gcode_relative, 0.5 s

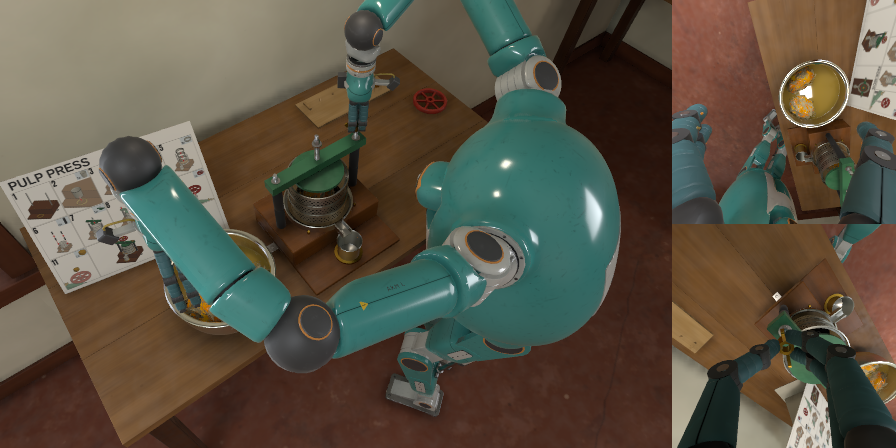R 379 -100 298, 0 1 -100, -39 92 1, 6, tips 0 -12 145, 12 9 146, -12 14 147. L 498 405 392, 0 0 -100, 71 -70 0, 126, tips 0 88 137, 12 -87 139, -12 -87 139. Base. Camera 108 682 1104, 21 -52 -83, -92 -40 2

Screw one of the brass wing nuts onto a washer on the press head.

T1 G91 G1 X-0.8 Y0.2 Z-1.0 A0.0 B0.0 C0.0 S0.0
